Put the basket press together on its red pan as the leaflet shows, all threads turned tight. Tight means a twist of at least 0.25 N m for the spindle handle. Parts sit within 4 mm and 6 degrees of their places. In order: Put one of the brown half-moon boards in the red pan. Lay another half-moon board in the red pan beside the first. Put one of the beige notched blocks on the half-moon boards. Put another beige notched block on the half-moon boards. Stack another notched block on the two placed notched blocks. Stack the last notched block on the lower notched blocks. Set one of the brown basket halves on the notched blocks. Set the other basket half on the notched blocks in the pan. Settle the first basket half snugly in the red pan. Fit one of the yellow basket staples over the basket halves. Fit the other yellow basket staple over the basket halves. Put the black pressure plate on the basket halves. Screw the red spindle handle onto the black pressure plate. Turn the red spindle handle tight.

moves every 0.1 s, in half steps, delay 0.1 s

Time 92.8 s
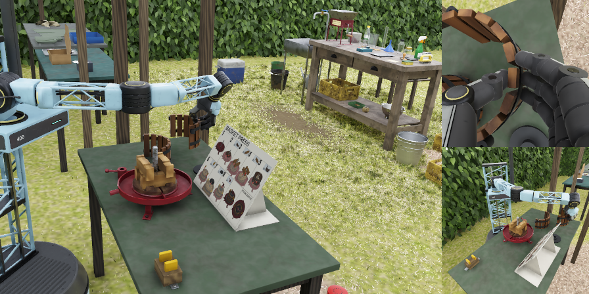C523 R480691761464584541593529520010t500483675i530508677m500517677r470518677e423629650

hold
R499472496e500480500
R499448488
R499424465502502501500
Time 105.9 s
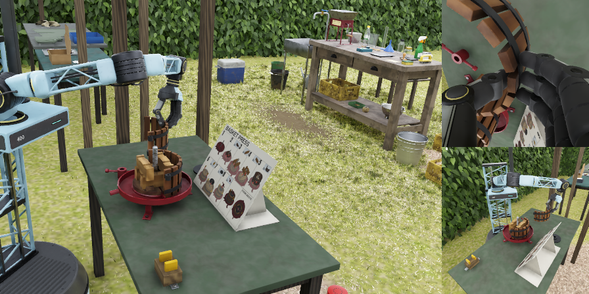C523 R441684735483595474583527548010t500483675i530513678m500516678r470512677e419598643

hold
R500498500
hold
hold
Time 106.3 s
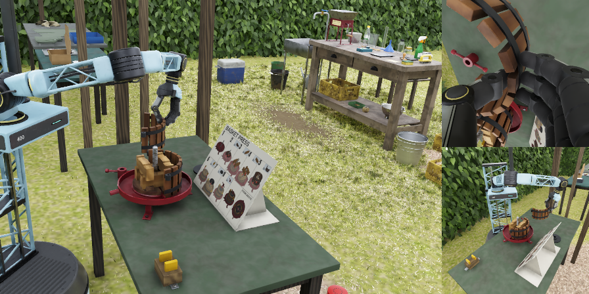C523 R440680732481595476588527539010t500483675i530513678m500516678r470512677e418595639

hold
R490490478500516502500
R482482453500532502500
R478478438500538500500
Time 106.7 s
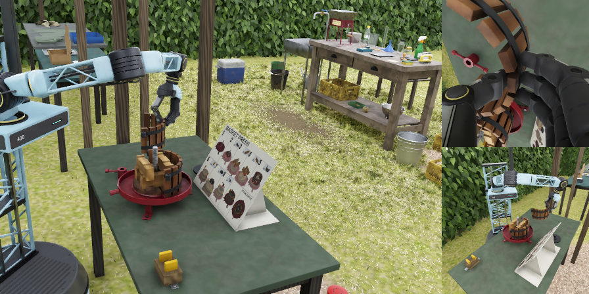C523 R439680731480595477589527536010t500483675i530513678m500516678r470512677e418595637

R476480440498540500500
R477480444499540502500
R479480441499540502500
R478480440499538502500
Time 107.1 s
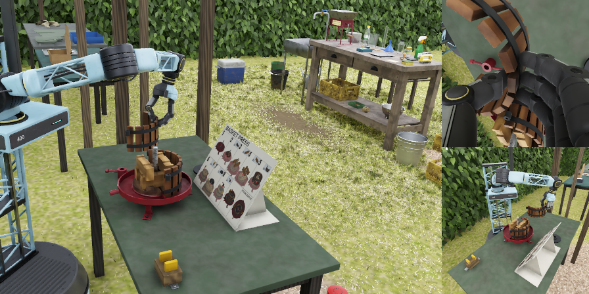C523 R434677719475595483596527509010t500483675i530513678m500516678r470512677e414590622

R477482442499538502500e472482425
R477482442500538502500
R479482441500538502500
R477482444499538502500
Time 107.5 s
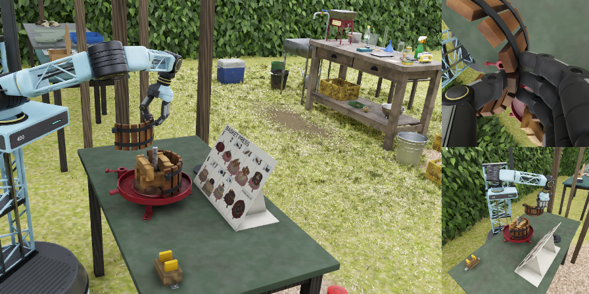C523 R429673706472596491595526482010t500483675i530512678m500516678r470512677e408585606

R477482444499538502500
R477482442499540502500
R476480440500540502500
R477482442500538502500
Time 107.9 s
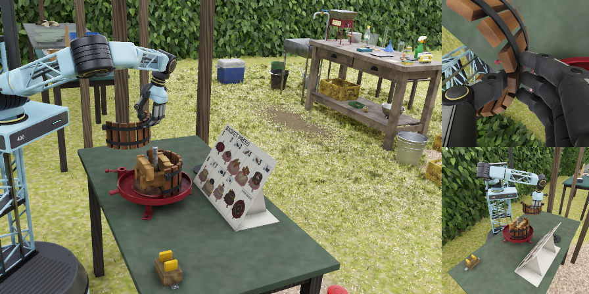C523 R424670695471596499586526455010t500483675i530512678m500516678r470512677e398578591

R477482444499538502500
R477482444499538502500
R477482442500538502500
R476482440500538502500
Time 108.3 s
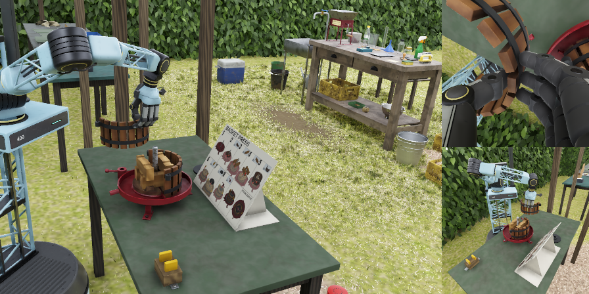C523 R419667683472596507569525433010t500483675i530512678m500516678r470512677e386572578

R477482442500538502500
R477482444500538502500
R475482442500538502500
R475482442500538502500
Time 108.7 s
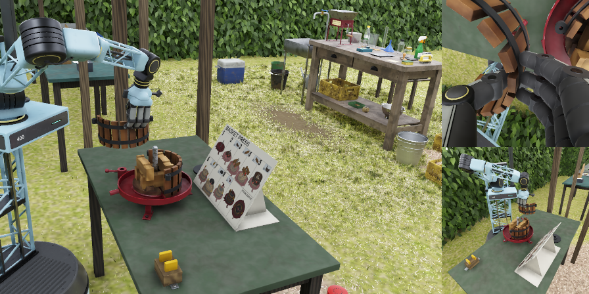C523 R414663671476596515548525416010t500483675i530512678m500516678r470512677e370565567

R477482444500538502500e416468464
R477482444500538502500e413468467
R477482442500538502500e412470471
R475482442500538502500e411472473
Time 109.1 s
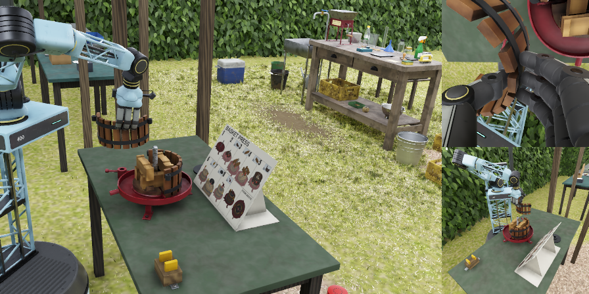C523 R410660659481596521522525406010t500483675i530512678m500516678r470512677e352558559

R475484442500538502500e410472478
R475482444500538502500e409474482
R475482444502538501500e408474489
R477482444500538502500
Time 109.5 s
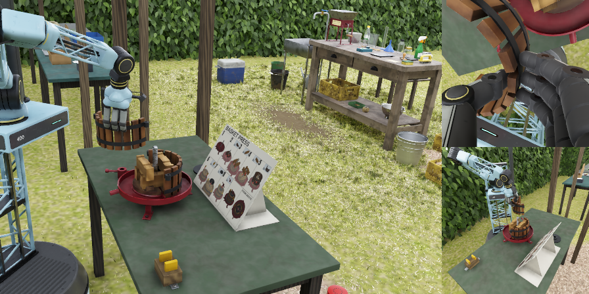C523 R404657647488596526494525403010t500483675i530512678m500516678r470512677e333552554

R475482444500538502500
R475484444500538502500
R475484442502538501500
R475482442500538502500e408476511
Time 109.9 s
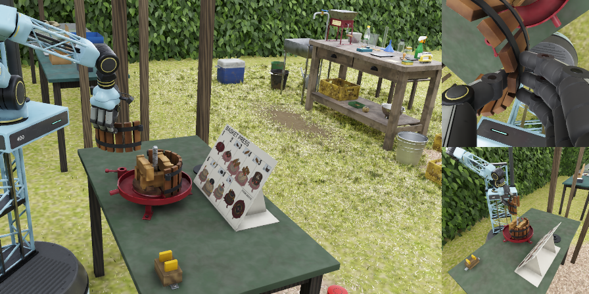C523 R399654635495596528467525409010t500483675i530512678m500516678r470512677e313546554

R477482444500538500500i500488496e412476519
R478484448500538500500e417478521
R481490449502538501500e427482521
R493506458500538502500e457478524
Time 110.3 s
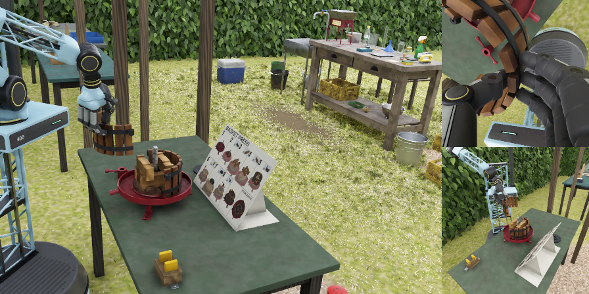C523 R394650623503596528443525422010t500483675i530513678m500516678r470512677e295541558

R510528475500536500500e492476525
R532552496500532500500
R547568513500528500500e575502493
R555576523502524500500e590532464
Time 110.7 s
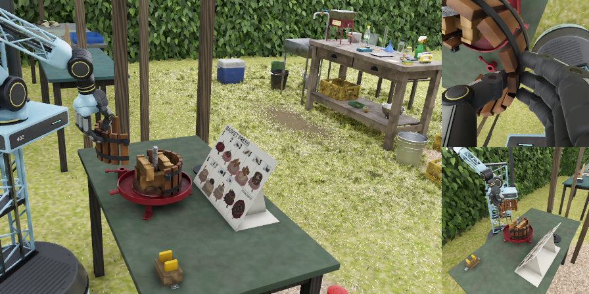C523 R396656617510596526424524440010t500483675i530513678m500516678r470512677e293536563

R556576525501520498500e593550453
R552570526500518498500e591544468
R549564529500516498500e590522496
R539554525501512498500e576504514
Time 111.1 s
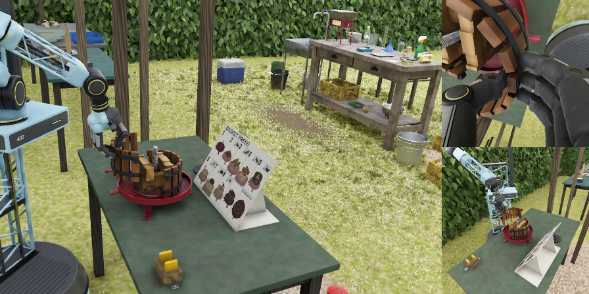C523 R408673622513596524415524453010t500483675i530512678m500516678r470512677e314544556

R529540517501510498500e558498518
R517522510e534498512
R508508506e514498505
R502498501e500498502
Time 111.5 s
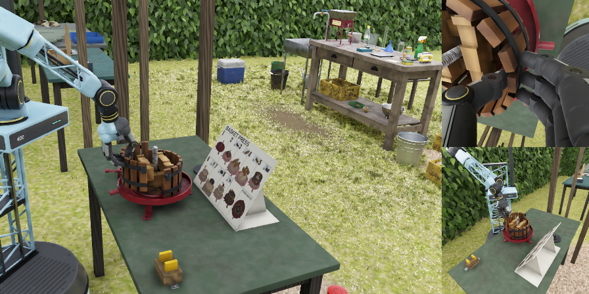C523 R414683625515596523412524459010t500483675i530512678m500516678r470512677e327545559

R500496500500502498500e496500501
Re496500499
R500498500501502498500
hold
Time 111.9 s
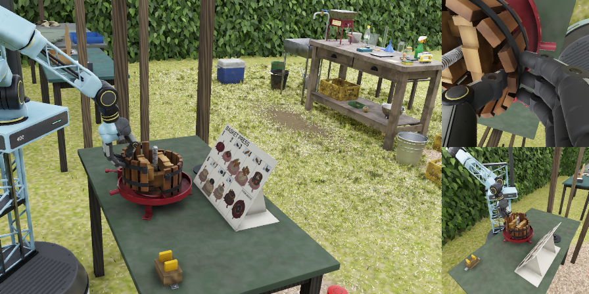C523 R415683626516596523412524460010t500483675i530512678m500516678r470512677e328545559

hold
R506508500
R515518502500502500500
R517524504
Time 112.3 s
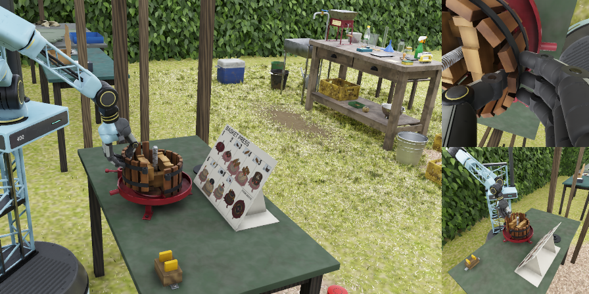C523 R415684626516596523412525460010t500483675i530512678m500516678r470512677e328545559

R516526504500502500500
R512526505t500522489m500486494r500486495
R512526505500502500500
R512520507
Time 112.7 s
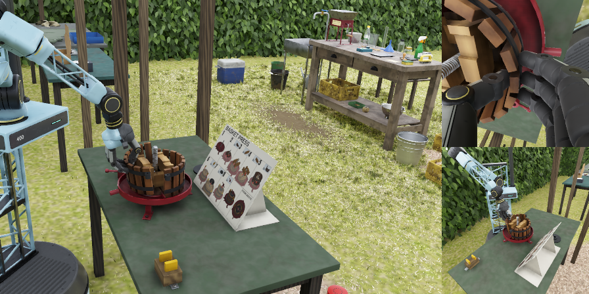C523 R418689626515596523411524460008t500485674i530512678m500516678r470513677e334548558

R507512504
hold
hold
R500490500
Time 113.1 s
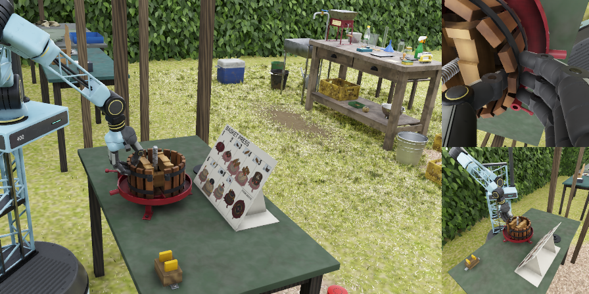C523 R419691627515596522411523461009t500483675i530512678m500516677r470512678e338549559

R500476498
R501462496501494498500
R501460489501488498500
R502474483500484500500
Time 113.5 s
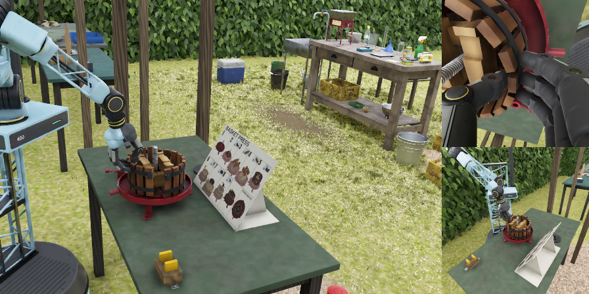C523 R419687627515596522412523459009t500483675i530512678m500516677r470512678e335548559

R503490481500480500500
R503496481500478500500
R505494478500478500500
R505494480500478500500
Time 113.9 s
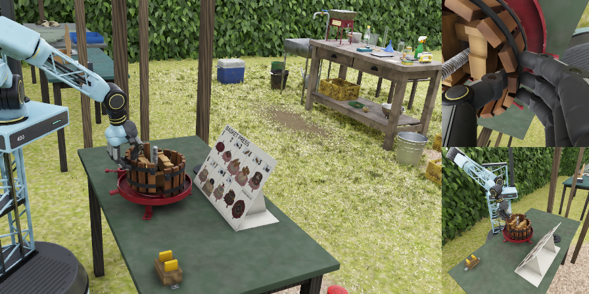C523 R420684623511597524418522447009t500483675i530512678m500516677r470512678e331553553

R504496483500478500500
R502496483500482500500
R501496487500486500500
hold
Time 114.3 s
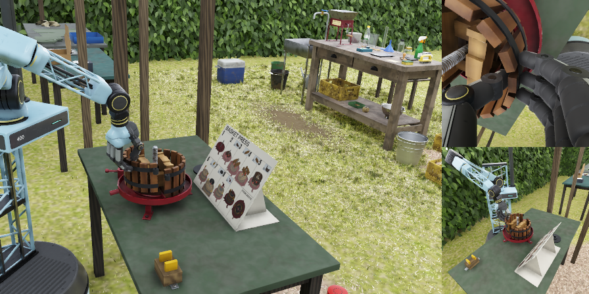C523 R421684619507597524427522435009t500483675i530512678m500516677r470512678e330559548

R501498498502498500500
hold
hold
R505506505500500500500
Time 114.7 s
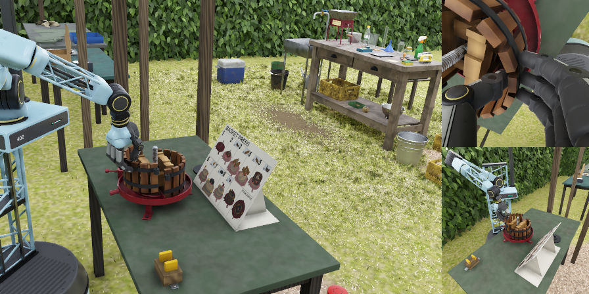C523 R421684618506597525429521433009t500483675i530512678m500516677r470512678e330560547

R512516507500498502500
R513522509500498502500
R510522506500500502500
R507520504
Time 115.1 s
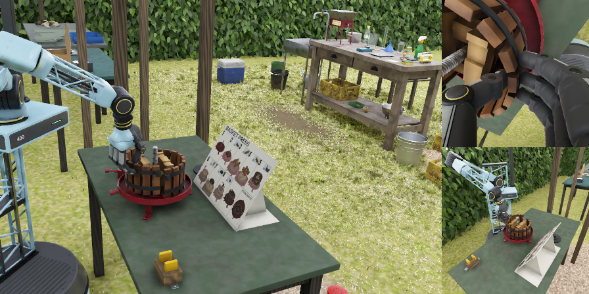C523 R423687619504597524430520432009t500483675i530512678m500516677r470512678e335562547

R509518504
R507512502
R505504503
hold
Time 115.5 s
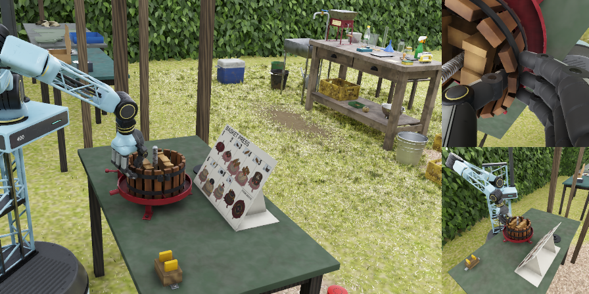C523 R424691620504597524429519432009t500483675i530512678m500516677r470512678e339564547

hold
hold
R500498500
hold
